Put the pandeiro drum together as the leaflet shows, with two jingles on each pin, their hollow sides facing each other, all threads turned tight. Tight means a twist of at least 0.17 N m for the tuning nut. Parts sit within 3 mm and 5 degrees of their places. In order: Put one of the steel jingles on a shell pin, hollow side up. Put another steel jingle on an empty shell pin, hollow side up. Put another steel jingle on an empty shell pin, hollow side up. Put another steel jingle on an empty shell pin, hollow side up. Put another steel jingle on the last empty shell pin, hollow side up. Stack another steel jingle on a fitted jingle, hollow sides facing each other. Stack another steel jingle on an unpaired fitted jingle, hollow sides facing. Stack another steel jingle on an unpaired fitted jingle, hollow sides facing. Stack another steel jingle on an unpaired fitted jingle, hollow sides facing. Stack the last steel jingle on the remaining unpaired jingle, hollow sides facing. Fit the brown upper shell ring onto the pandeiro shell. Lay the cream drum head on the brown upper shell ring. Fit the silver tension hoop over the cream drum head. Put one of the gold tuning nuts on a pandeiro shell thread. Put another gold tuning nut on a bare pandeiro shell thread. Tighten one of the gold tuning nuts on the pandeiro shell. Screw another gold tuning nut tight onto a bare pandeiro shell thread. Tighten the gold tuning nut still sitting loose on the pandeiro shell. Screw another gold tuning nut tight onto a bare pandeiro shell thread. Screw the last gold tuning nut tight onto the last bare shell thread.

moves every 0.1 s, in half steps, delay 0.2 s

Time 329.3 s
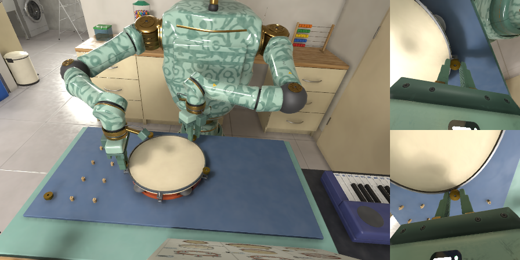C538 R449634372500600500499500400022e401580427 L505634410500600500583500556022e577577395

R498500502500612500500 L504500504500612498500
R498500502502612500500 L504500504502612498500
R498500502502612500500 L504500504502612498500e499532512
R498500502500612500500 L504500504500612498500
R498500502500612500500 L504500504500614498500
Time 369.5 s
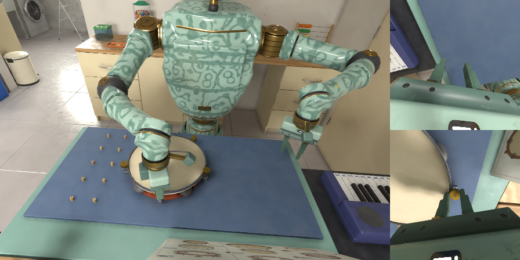C538 R482634346500600500518500402022e439583405 L588626384500600500415500552041e645561428

R500500500500592500500
R500500502500578500500
R500500502500568500500
R500500502500566500500
R500500502500566500500
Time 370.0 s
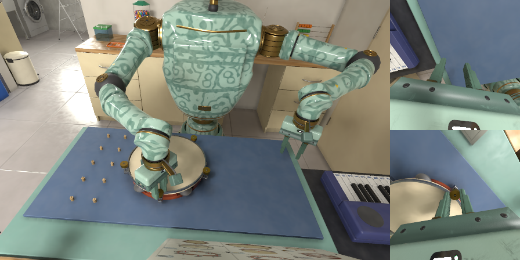C538 R482634346500600499436500423022e438581404 L588626384500600500415500552041e645561428

R500500502500566500500
R500500502500566500500
R500500502500566500500
R500500502500566498500
R500500502500566498500
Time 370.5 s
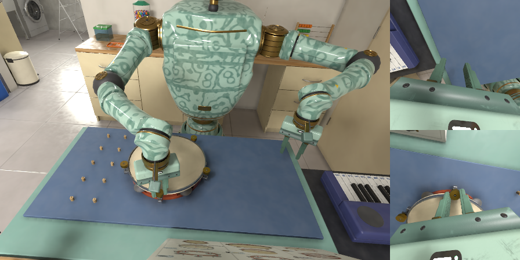C538 R482634346500600499404500473022e437579404 L588626384500600500415500552041e645561428

R500500502500566500500
R500500502502564500500
R500500502502550500500
R500498500500480500500
hold
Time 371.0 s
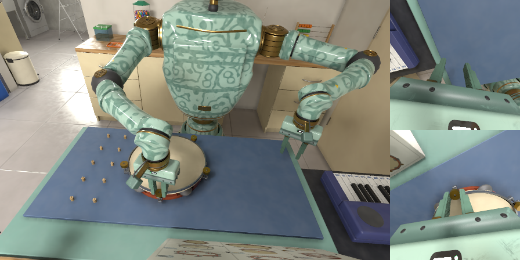C538 R482634346500600500405500530022e437577403 L588626384500600500415500552041e645561428

hold
hold
hold
R500498502498526500500
R500498502498548500500
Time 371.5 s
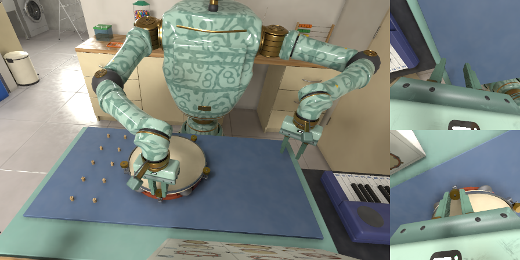C538 R482634346500600500402500522022e437578404 L588626384500600500415500552041e645561428

R500498502500540500500
hold
hold
hold
R500498500500502500513
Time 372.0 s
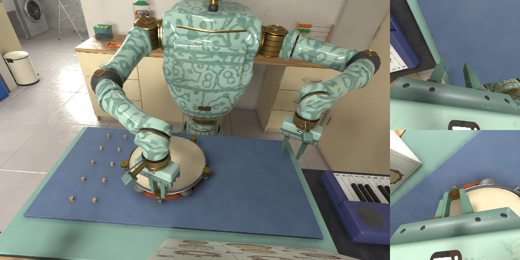C538 R482634346500600499410500543022e437577403 L588626384500600500415500552041e645561428

hold
hold
R500500502
R500488502
R500466502
R500434500
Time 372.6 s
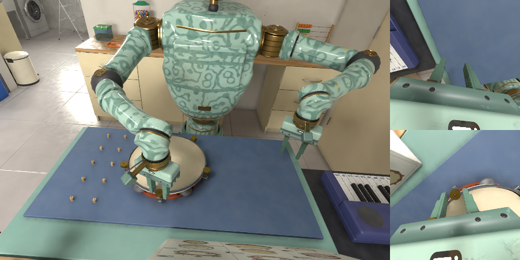C538 R482634346500600499410500544035e437577403 L588626384500600500415500552041e645561428

R500410502
R481412513500496500500
R449434536500490500500
R421464556502486500500
R407484565502484500500
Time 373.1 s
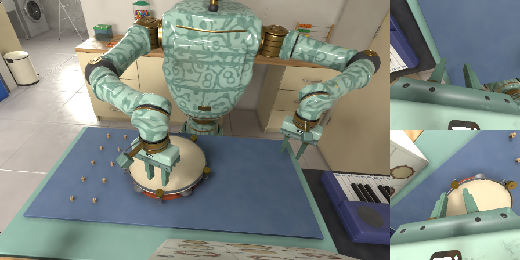C538 R481617347500600499410500543035e434568403 L588626384500600500415500552041e645561428

R402496569502482500500
R400502572502482500500
R400502572502482500508
R398502574504480500500
R400500572504480500512
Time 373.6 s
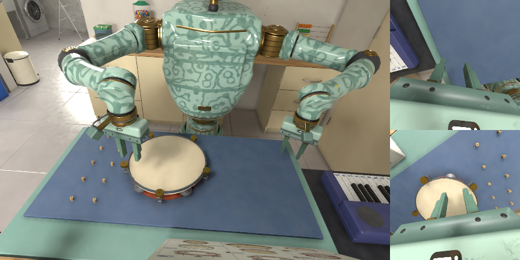C538 R458612362500600498404500530035e409566416 L588626384500600500415500552041e645561428

R400500572502482500500
R402500571502482500511
R404500569502482500500
R415500560502484502504
R434502547502488502500
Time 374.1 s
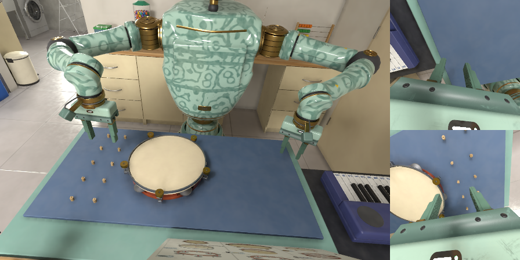C538 R432613381501600499401501513066e389565439 L588626384500600500415500552041e645561428

R462502529502492500500
R483500513
hold
hold
hold
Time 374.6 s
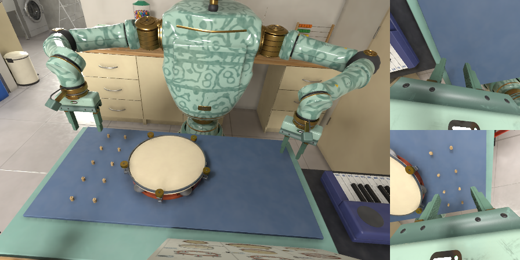C538 R418613391500600500400500504070e383563454 L588626384500600500415500552041e645561428

hold
hold
hold
hold
hold
